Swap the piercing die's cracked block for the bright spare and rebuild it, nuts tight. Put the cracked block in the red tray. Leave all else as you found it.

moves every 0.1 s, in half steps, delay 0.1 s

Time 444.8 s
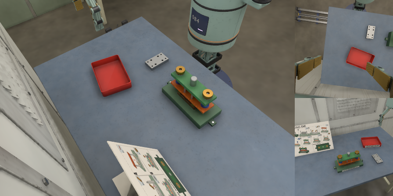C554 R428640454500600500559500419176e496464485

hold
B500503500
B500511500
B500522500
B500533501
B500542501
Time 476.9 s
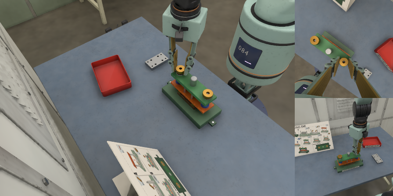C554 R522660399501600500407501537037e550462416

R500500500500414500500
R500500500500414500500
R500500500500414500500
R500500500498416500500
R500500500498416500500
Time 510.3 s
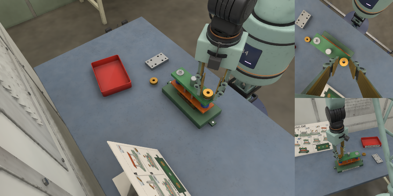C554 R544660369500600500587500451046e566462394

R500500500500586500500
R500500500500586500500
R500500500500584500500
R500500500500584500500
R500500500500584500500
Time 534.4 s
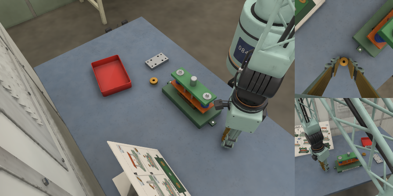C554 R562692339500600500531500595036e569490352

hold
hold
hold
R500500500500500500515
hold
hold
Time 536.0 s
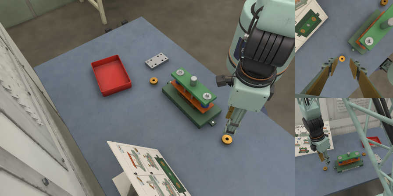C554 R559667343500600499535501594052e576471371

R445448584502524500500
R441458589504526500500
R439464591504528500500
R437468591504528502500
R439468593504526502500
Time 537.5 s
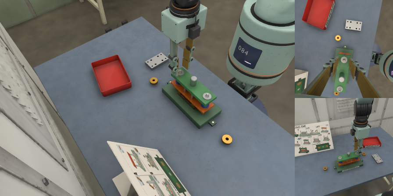C554 R522660399501600499580500559045e550461417

R500518500502500502500
hold
hold
hold
hold
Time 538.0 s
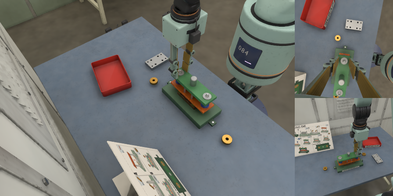C554 R522663399500600500580500560045e547464414

hold
R500504502500500500490
R500504502500500500490
R500504502500500500490
hold
R500504502500500498486
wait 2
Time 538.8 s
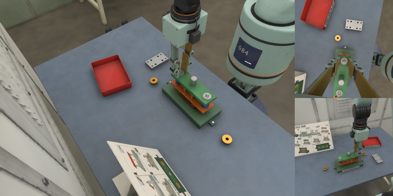C554 R522663399500600500580500560034e547464414

hold
hold
hold
R500490500502500500490
R500476500
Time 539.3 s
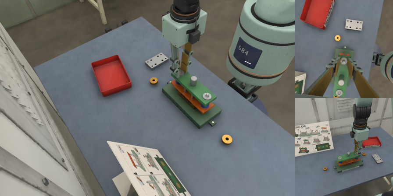C554 R522663399501600500580500560030e547464414

R500456502
R499448506
R494460519
R487488534
R479526550
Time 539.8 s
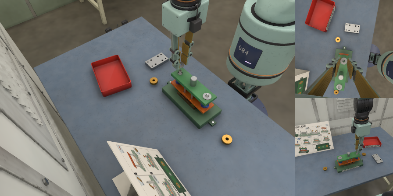C554 R521653402500600500580500560030e556457420

R477554565
R473574569
R475580569
R478586563502502504500
R482592554
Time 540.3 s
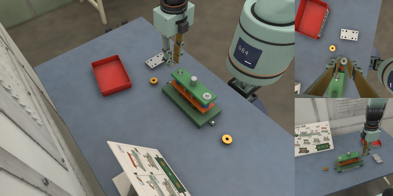C554 R514671419502600499581499559030e531470426

R486592540
R491584525
R494566515
R497550506
R500532500
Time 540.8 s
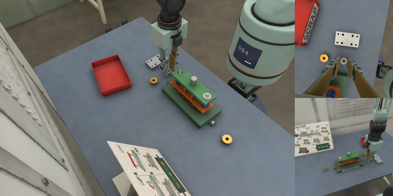C554 R512690426501600500581499559030e513486426

R502518500
R500508500
hold
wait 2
R502500500500500500515
hold
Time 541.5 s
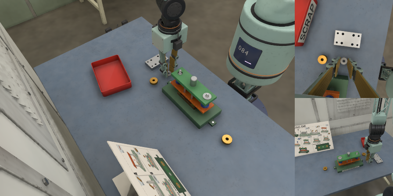C554 R512693426500600500581500559030e508491425

hold
hold
hold
hold
R500494500
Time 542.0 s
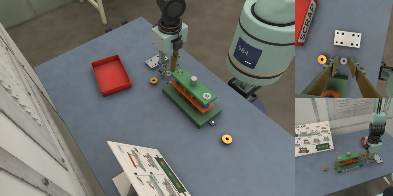C554 R512693426500600500581500559045e508491425

R500484500
R500460500
R498432498
R502410496
R505400491
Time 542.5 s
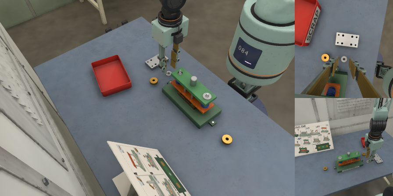C554 R512680426500600500581500559045e521478428

R514402478
R526408457
R535424436
R544440421
R549452412
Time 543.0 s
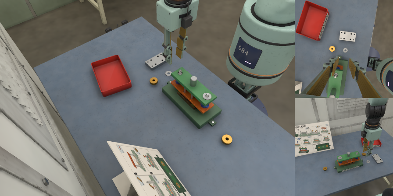C554 R519659414499600501581500559045e548460425

R551460408
R553466408
R552470406
R554472406
R554476406
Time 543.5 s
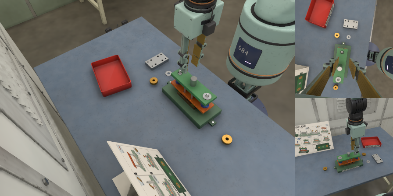C554 R531650393498600502581500559045e563455416

R555488408
R553506408
R544530425
R531556448
R515566472
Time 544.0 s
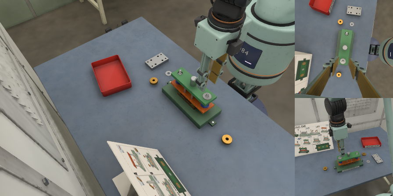C554 R544653370499600502581500559045e572458399

R507560489
R504542500
R502526502
R500514500
hold
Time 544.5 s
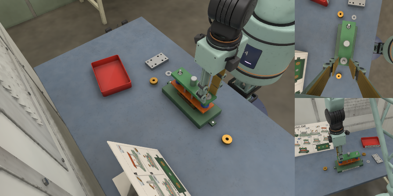C554 R544663369500600501581499559045e565464392

hold
hold
hold
R500502500500500500477
hold
hold
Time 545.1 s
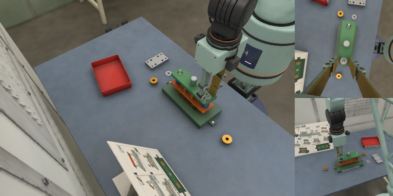C554 R544663369500600500581500559045e565464392

hold
hold
hold
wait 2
R500490500
R500476500
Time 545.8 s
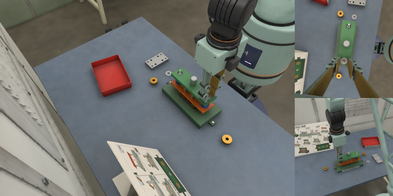C554 R544663369500600500581500559030e565464392

R500456498
R500444496
R501444488
R502458478
R500490458
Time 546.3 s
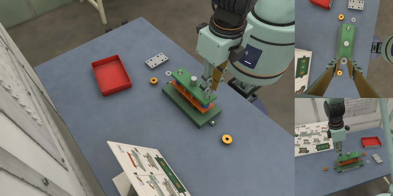C554 R544651368499600500581501559030e574456401

R502524443
R501556434
R503572433
R503582435
R504586439
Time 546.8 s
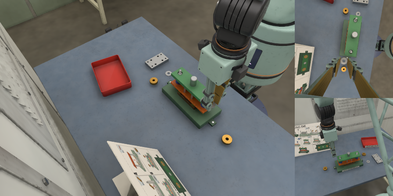C554 R545659355500600502581498559030e570464387

R502590447
R502592458
R501590470496500500500
R502580480
R501564490
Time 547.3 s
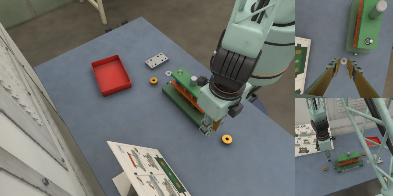C554 R545682342501600502581498559030e561483365

R500546496
R500528500
R500516500
hold
R500502500
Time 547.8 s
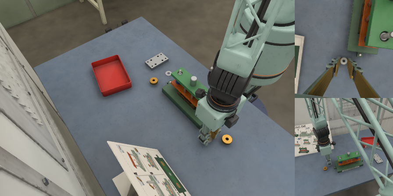C554 R545693341500600500581500559030e556492357

hold
hold
R500502500500500500514
hold
hold
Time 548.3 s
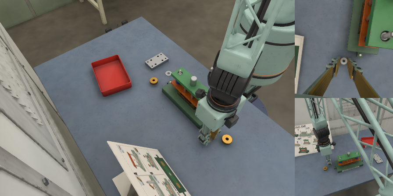C554 R545693341500600500581500559030e556492357

hold
hold
R500502500
R500500500
R500488500
R500472500
